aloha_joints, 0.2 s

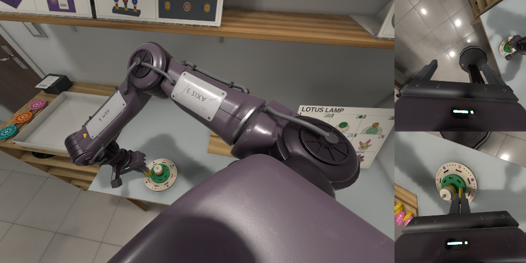R joints 96 -2 -130 77 -71 20 18, 442 -74 95, -17 -29 -94, 49 80 -34, 3. L joints -19 137 34 113 -76 43 141, 428 280 422, 0 0 -100, 0 -100 0, 110. Torso joints 814. Base. Head -45 54. Camera 108 -50 716, 42 -42 -81, -71 -71 0
[-0.328, 2.399, 0.596, 1.965, -1.318, 0.745, 2.456, 1.00, 1.667, -0.039, -2.273, 1.345, -1.237, 0.355, 0.315, 0.03, 0.814, 0.000, 0.000, 0.000, -0.786, 0.934]

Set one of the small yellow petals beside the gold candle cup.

[-0.328, 2.398, 0.596, 1.966, -1.318, 0.745, 2.455, 1.00, 1.669, -0.032, -2.274, 1.350, -1.236, 0.354, 0.312, 0.00, 0.814, 0.000, 0.000, 0.000, -0.785, 0.934]
